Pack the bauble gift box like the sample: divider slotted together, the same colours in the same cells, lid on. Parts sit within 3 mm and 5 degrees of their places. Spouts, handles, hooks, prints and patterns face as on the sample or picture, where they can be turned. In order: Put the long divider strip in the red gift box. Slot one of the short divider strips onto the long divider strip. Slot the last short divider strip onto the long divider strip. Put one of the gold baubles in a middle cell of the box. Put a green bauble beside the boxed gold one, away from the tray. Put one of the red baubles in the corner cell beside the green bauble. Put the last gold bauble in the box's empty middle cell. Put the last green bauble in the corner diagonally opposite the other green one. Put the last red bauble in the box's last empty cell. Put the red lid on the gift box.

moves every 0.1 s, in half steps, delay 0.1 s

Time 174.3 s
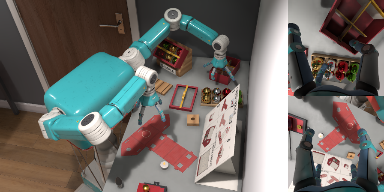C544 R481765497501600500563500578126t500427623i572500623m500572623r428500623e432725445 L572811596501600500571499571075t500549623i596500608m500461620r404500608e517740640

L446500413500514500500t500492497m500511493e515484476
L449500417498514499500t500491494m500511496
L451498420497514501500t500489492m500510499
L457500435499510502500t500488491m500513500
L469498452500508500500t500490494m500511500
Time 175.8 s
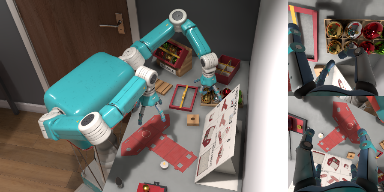C544 R481765497501600500563499578126t500427623i572500623m500572623r428500623e432725445 L555812568500600500581500559016t500516611i596500608m500487611r404500608e523736631

Lt500499500i500500501m500502499r500500501
Lt500495498i497500503m500506496r503500503
Lt500494497i496500504m500507495r504500504
L496504503t500500502i501500499m500496503r499500499
L494516503t500502503
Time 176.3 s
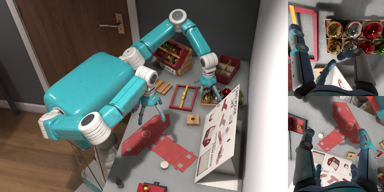C544 R481765497501600500563499578126t500427623i572500623m500572623r428500623e432725445 L555812568500600500581500559003t500510608i593500611m500494606r407500611e523737631

L493524505
L495526504m500496502
L496522503
L497518501
L500510500
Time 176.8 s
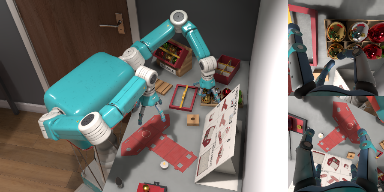C544 R481765497501600500563499578126t500427623i572500623m500572623r428500623e432725445 L554818569500600500581500559013t500513611i596500609m500487611r404500609e524738630

L499502502
hold
L499498502
hold
Lt500495500m500505500
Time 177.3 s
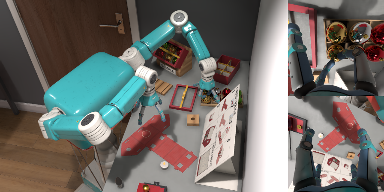C544 R481765497501600500563499578126t500427623i572500623m500572623r428500623e432725445 L554820569500600500581500559013t500513611i596500609m500487611r404500609e524738630

hold
Lt500495500m500505500
Lt500495500m500505500
Lt500499499m500502498
Lt500498497i497500503m500505496r503500503
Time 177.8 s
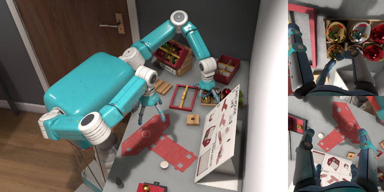C544 R481765497501600500563499578126t500427623i572500623m500572623r428500623e432725445 L554819569500600500581500559004t500508611i596500609m500491611r404500609e524738630

L499496502t500497497i495500504m500506495r505500504
L497486501i495500504m500507496r505500504
L498470499i495500504m500506497r505500504
L500454500i495500504r505500504
L502436505i495500504r505500504
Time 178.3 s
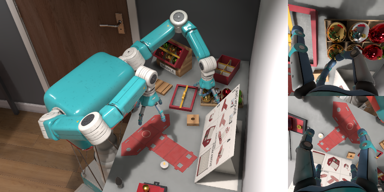C544 R481765497501600500563499578126t500427623i572500623m500572623r428500623e432725445 L554817569500600500581500559003t500508611i591500613m500492610r409500613e524738631

L507418513i494500504r506500504
L524426533500504500500
L547456561500510500500
L563484583500516500500i496500502r504500502
L566498589500518500500i496500502r504500502
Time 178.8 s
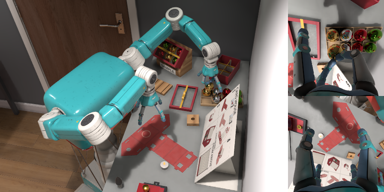C544 R481765497501600500563499578126t500427623i572500623m500572623r428500623e432725445 L560800576500600500583500556003t500508611i584500618m500492611r416500618e519737636

L566502589502518501500i495500502r505500503
L567502587502520501500i495500502r505500502
L567502587500520500500
L566504589501520498500i497500502m500506496e508496489
L566502586501518498500r502500501e515496481
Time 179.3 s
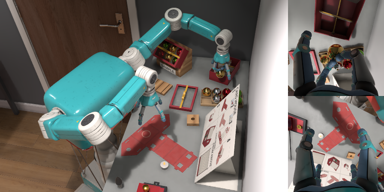C544 R481765497501600500563499578126t500427623i572500623m500572623r428500623e432725445 L579801599499600499591501541003t500508611i578500621m500492611r423500621e518739639

L564498581501518498500
L552502573501516498500
L538500552501512498500
L522498532500508500500
L509498514
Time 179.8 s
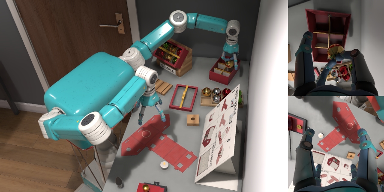C544 R481765497501600500563500578126t500427623i572500623m500572623r428500623e432725445 L595802619500600500596500527003t500508611i576500622m500492611r424500622e523740633

L501498503501500498500
hold
hold
hold
hold
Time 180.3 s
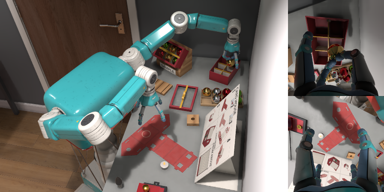C544 R481765497501600500563499578126t500427623i572500623m500572623r428500623e432725445 L596802620500600500597500526003t500508611i576500622m500492611r425500622e524741632

hold
hold
hold
L499516502
L498536504499500502500
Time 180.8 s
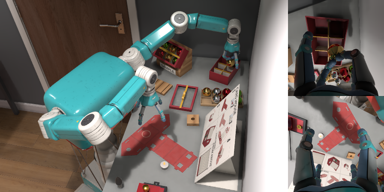C544 R481765497501600500563499578126t500427623i572500623m500572623r428500623e432725445 L596802620500600500597500526003t500508611i576500622m500492611r425500622e524741632

L499554502
L498560499
L497550501
L499534502
L500516500
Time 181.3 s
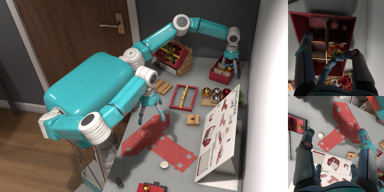C544 R481765497501600500563499578126t500427623i572500623m500572623r428500623e432725445 L596816621499600499597501526003t500508611i576500622m500492611r425500622e526744631

hold
hold
hold
hold
hold
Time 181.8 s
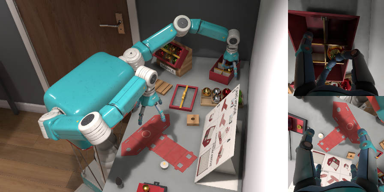C544 R481765497501600500563499578126t500427623i572500623m500572623r428500623e432725445 L596818620499600499597501526003t500508611i576500622m500492611r425500622e526745631

hold
L499500502
L499502502
L499502502
L500500500
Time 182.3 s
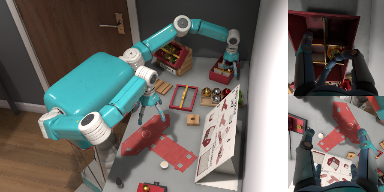C544 R481765497501600500563499578126t500427623i572500623m500572623r428500623e432725445 L596819621499600499597501526003t500508611i576500622m500492611r425500622e526745631

hold
L497498501
L497498501
hold
Lt500497498m500504497
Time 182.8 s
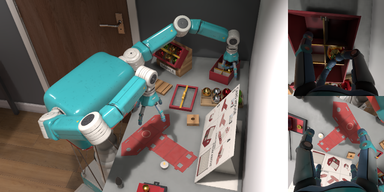C544 R481765497501600500563499578126t500427623i572500623m500572623r428500623e432725445 L596819621499600499597501526003t500508611i576500622m500492611r425500622e526745631

Lt500499499m500502499
Lt500501500m500499500
Lt500502500m500498500
Lt500502500m500498500
hold
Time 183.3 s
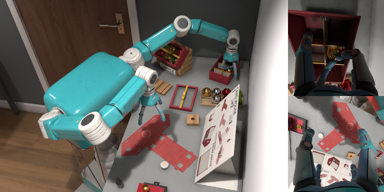C544 R481765497501600500563499578126t500427623i572500623m500572623r428500623e432725445 L596819621499600499597501526006t500509611i576500622m500490611r425500622e526745631

hold
L499496502t500501500i509500495m500499500r491500495
Li512500493r488500494
Li512500493r486500492
Li511500492r489500492
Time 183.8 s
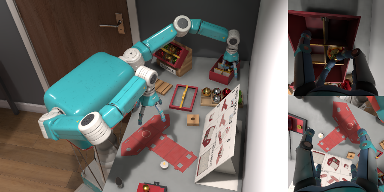C544 R481765497501600500563499578126t500427623i572500623m500572623r428500623e432725445 L596819621499600499597501526009t500511611i582500619m500489611r418500619e526745631

Li510500492
Lr496500496
L499494502i505500496r496500497
L499488502i503500498
L498484499
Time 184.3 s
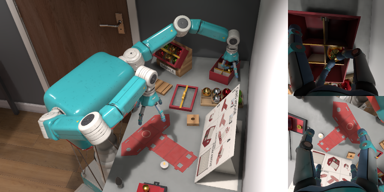C544 R481765497501600500563499578126t500427623i572500623m500572623r428500623e432725445 L596819621499600499597501526009t500511611i595500610m500489611r410500614e526745631

L498472499r497500497
L498460495r497500497
L500456470r497500497
L501462437500502500500r498500498
L502478413500506500500r496500496e515484467
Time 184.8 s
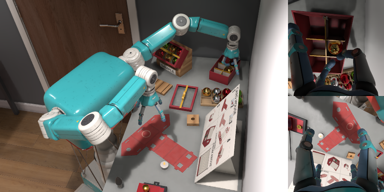C544 R481765497501600500563500578126t500427623i572500623m500572623r428500623e432725445 L596811618500600499597501526009t500511611i596500608m500489611r408500612e525743631

L502494402500508500500
L502504397500510500500
L504508398500510500500
L504508403500508500500
L503506409501506498500
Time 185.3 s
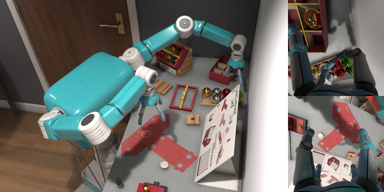C544 R481765497501600500563500578126t500427623i572500623m500572623r428500623e432725445 L597810589499600500598501518009t500511611i596500608m500489611r408500612e532741617

L500504430501506498500
L499500454498504499500
L499498479
hold
hold
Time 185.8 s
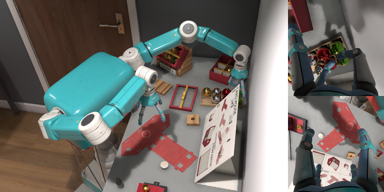C544 R481765497501600500563499578126t500427623i572500623m500572623r428500623e432725445 L597812575500600500599500514009t500511611i596500608m500489611r408500612e534742610

hold
hold
hold
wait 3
L501510498t500502500m500498500
L501522498
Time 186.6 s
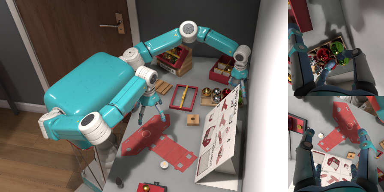C544 R481765497501600500563499578126t500427623i572500623m500572623r428500623e432725445 L597812575500600500599500514009t500511611i596500608m500489611r408500612e534742610

L499528497
L498524499
L498518499
L499512502
L499506502
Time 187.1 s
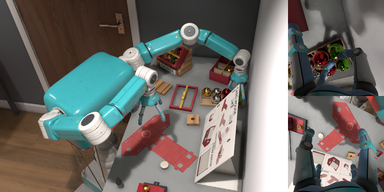C544 R481765497501600500563499578126t500427623i572500623m500572623r428500623e432725445 L597818575500600500599500514013t500513611i596500608m500487611r408500612e535745609

hold
hold
hold
Lt500495500m500505500
hold
Lt500495500m500505500
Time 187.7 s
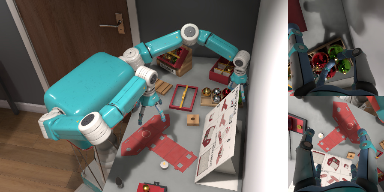C544 R481765497501600500563499578126t500427623i572500623m500572623r428500623e432725445 L597820575500600499599500514007t500510611i596500608m500489611r408500612e535745609

Lt500495500m500505500
Lt500499499m500502499
Lt500498497i498500501m500505496r497500498
Lt500497496i495500504m500507494r501500501
L500498500i495500504m500506495r504500503
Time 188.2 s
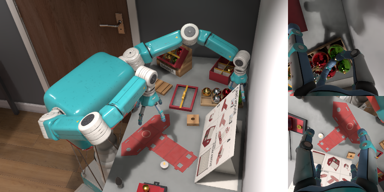C544 R481765497501600500563499578126t500427623i572500623m500572623r428500623e432725445 L597819575500600499599500515004t500509611i595500610m500492611r407500612e535745609

L500492500t500496498i495500504m500506497r506500505
L497484501i495500504r506500504
L497470501i495500504r505500504
L500456500i494500504m500506496r504500503
L498440504500498500500i494500504r505500503
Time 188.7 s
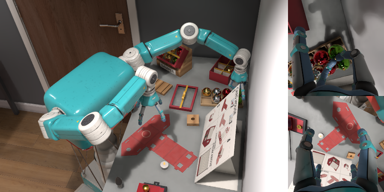C544 R481765497501600500563500578126t500427623i572500623m500572623r428500623e432725445 L597815575500600499599500514003t500508611i588500615m500492611r414500617e535744610

L494424511500494500500i494500504r502500501
L488428523500486500500i494500503e484464518
L482454538500474500500r502500501e481474533
L479478548500466500500
L478492554500462500500i497500502r503500502
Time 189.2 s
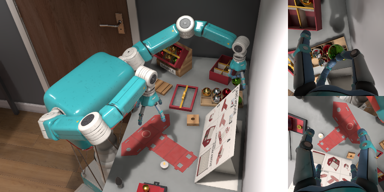C544 R481765497501600500563499578126t500427623i572500623m500572623r428500623e432725445 L595800581500600500596500529003t500508611i579500620m500492611r418500619e531737615

L482494552500462500500i496500502r503500501
L485496551500464500500
L487498550499464502500i499500500
L490500549501464503500i499500500r503500501
L493500548502464501500
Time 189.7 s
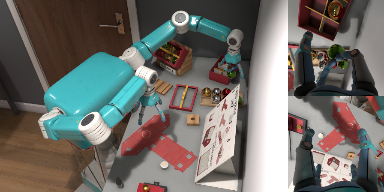C544 R481765497501600500563500578126t500427623i572500623m500572623r428500623e432725445 L591800595500600499580500560003t500508611i576500622m500492611r421500620e526736626

L497500548500462500500
L499500549500462500500
L500502547500464500500
L503500547500464500500
L508498545501464498500
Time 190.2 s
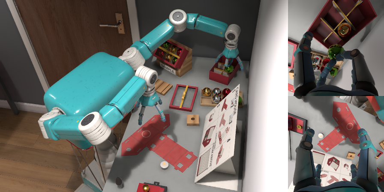C544 R481765497501600500563499578126t500427623i572500623m500572623r428500623e432725445 L591801608500600500554500584003t500508611i575500622m500492611r424500621e523738632

L510500546501462498500
L513500545500462500500
L515500544500464500500
L519498541500464500500
L521500542500464500500
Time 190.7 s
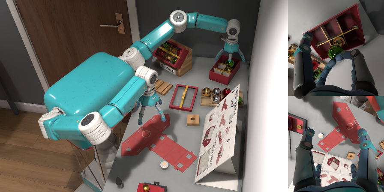C544 R481765497501600500563499578126t500427623i572500623m500572623r428500623e432725445 L595801620500600500522500598003t500508611i575500622m500492611r424500621e523739633

L522500541500464500500
L524498540501464498500
L526498536501466498500
L524498533500470500500
L519498524500478500500
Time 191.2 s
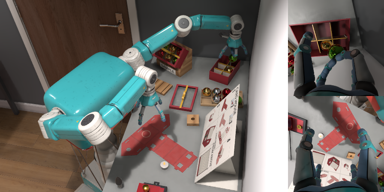C544 R481765497501600500563499578126t500427623i572500623m500572623r428500623e432725445 L602802630500600500488500599003t500508611i575500622m500492611r424500621e528743627

L510498515501488498500
hold
hold
L499496502
hold
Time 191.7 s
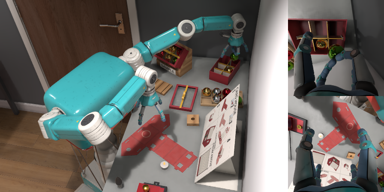C544 R481765497501600500563499578126t500427623i572500623m500572623r428500623e432725445 L604802633501600500480500598003t500508611i575500622m500492611r424500621e531747622

hold
hold
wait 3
L498516499
L499536497498500499500
L498554499
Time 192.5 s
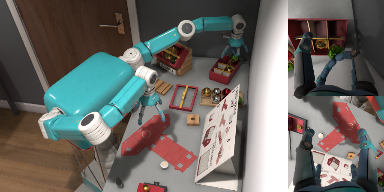C544 R481765497501600500563499578126t500427623i572500623m500572623r428500623e432725445 L604805632501600500480500598003t500508611i575500622m500492611r424500621e531747622

L499560502
L499550502
L500534500
L498514499
hold
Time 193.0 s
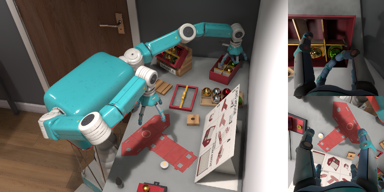C544 R481765497501600500563499578126t500427623i572500623m500572623r428500623e432725445 L604818632501600499480501598003t500508611i575500622m500492611r424500621e532752623

hold
L499498502
hold
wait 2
L499500502
L499502502
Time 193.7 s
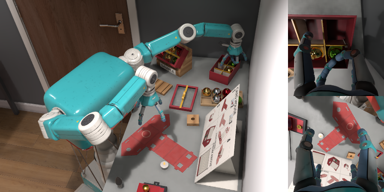C544 R481765497501600500563499578126t500427623i572500623m500572623r428500623e432725445 L604818632501600499480501598003t500508611i575500622m500492611r424500621e532753623

L499502502
hold
L497500501
hold
hold
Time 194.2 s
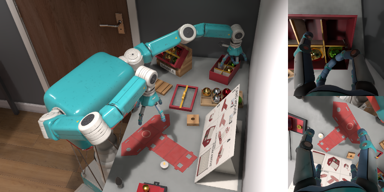C544 R481765497501600500563499578126t500427623i572500623m500572623r428500623e432725445 L604819632501600499480501598003t500508611i575500622m500492611r424500621e532753623

hold
L500496500t500498499m500503498
Lt500500499m500501500
Lt500502500m500498500
Lt500503500m500497500
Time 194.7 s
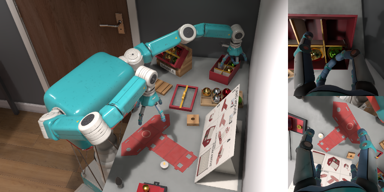C544 R481765497501600500563499578126t500427623i572500623m500572623r428500623e432725445 L604819632501600499480501598004t500509611i575500622m500492611r424500621e532753623

hold
hold
Li510500495r491500495
Li512500494r486500492
Li512500493r486500492
